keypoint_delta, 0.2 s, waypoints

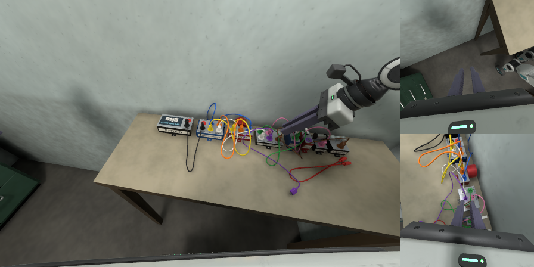R 295 368 333, -39 89 24, 52 -1 86, 18. L -562 292 255, 7 99 16, 92 0 -39, 21. Base. Head -2 50. Camera 1340, 0 76 65, 100 0 0

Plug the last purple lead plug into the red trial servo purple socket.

R492490486506500521527500516 L500500500 B500500500
